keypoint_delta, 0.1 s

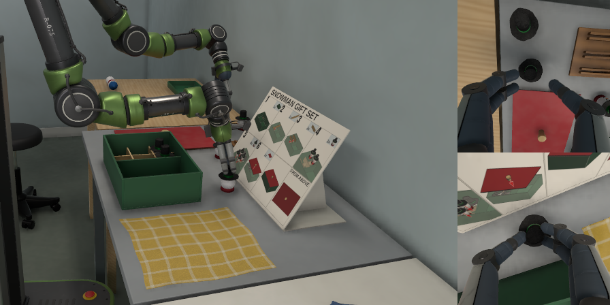R 44 560 1305, 26 97 2, 10 0 -99, 21, tips 0 -19 146, 12 19 147, -12 18 147. L 24 504 1804, 13 99 5, 36 0 -93, 45, tips 0 32 146, 12 -30 147, -12 -30 147. Base. Camera 636, 3 37 93, 100 -8 0

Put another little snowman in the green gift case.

R500504500501499484498499515t500506497i500495498m500496498 L500500500502500496498501505t500500500i500500500m500500500 B500500500
